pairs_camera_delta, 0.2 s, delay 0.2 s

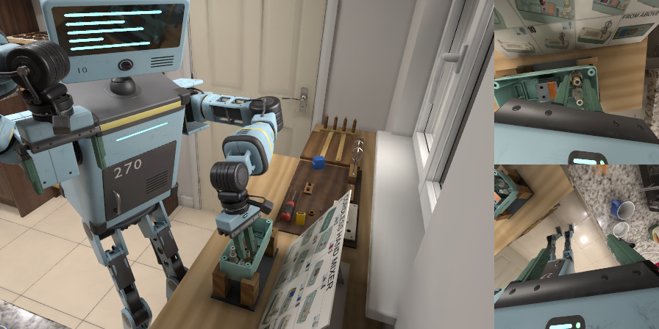R -340 19 642, -2 87 50, -66 37 -66, 110. L -2 219 849, 19 92 34, -64 38 -67, 24. Base. Camera 760, 2 -87 -50

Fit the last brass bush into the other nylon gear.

R: position x=+0 y=+0 z=+0 | L: position x=+17 y=-44 z=+1 rotation rx=+0.9 ry=-2.1 rz=-0.2
